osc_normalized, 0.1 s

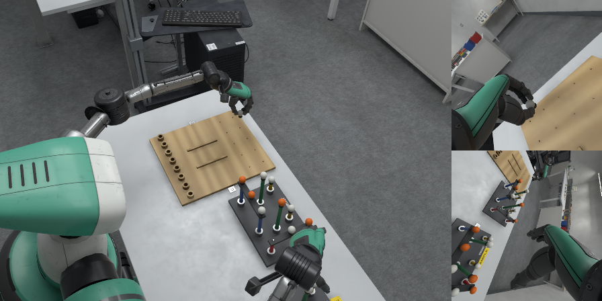R 540 -309 329, 46 -27 -84, 31 94 -13, 96, tips 15 -12 123, 21 106 124, 4 106 125, -13 107 122, -28 104 102. L 724 376 92, 1 0 -100, -98 18 -1, 13, tips 15 -31 124, 24 -59 125, 6 -59 125, -10 -40 59, -21 -40 53. Base. Camera 180 -571 1211, 29 56 -78, 89 -45 1

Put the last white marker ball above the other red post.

[0.000, 0.000, 0.000, 0.000, 0.000, 0.000, -1.00, 0.000, 0.000, 0.000, 0.000, 0.000, 0.000, 0.000, 0.000, 0.000, 0.000, 0.000, 0.000, 0.000, 0.000, 0.000, -0.013, -0.032, 0.135, 0.000, 0.000, 0.000, 0.99, 0.000, 0.000, 0.000, 0.000, 0.000, 0.000, 0.000, 0.000, 0.000, 0.000, 0.000, 0.000, 0.000, 0.000, 0.000, 0.000, 0.000, 0.000]
